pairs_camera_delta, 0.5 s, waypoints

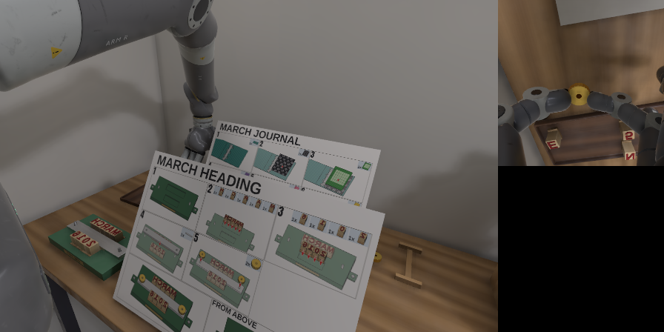R -144 34 898, -2 91 42, -67 30 -68, 17, tips 0 -23 158, 30 97 175, 0 17 160, -30 96 176. Base. Camera 1265, 2 -91 -42

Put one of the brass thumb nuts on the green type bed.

position x=-15 y=-32 z=+18 rotation rx=-1.4 ry=+1.2 rz=+3.6 grip=-14 thumb thumb_x=+0 thumb_y=+6 thumb_z=-3 index index_x=+0 index_y=-2 index_z=+1 middle middle_x=+0 middle_y=-10 middle_z=-5 ring ring_x=+0 ring_y=+0 ring_z=+0 | base forward=+0 left=+0 turn_left=+0.0
